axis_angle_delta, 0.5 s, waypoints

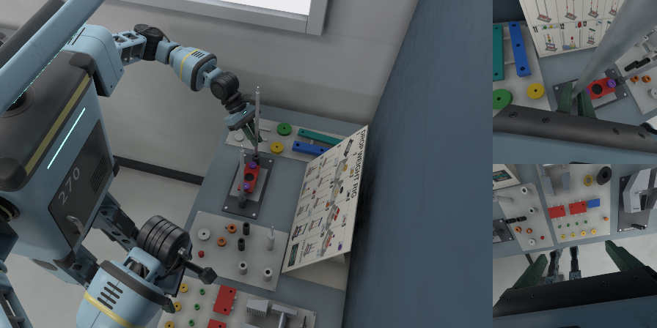R 387 -191 312, 0 0 -100, 0 -100 0, 110. L 449 373 132, 59 -37 -72, -54 -84 0, 11. Base. Camera 593 -460 1182, -12 57 -81, 98 22 1

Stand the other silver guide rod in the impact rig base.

right position: 0.0 0.0 0.0
left position: 0.0 -0.2 -1.0; rotation: -0.46 -0.88 0.07 0.1; gripper: 0.0
base: 0.0 0.0 0.0
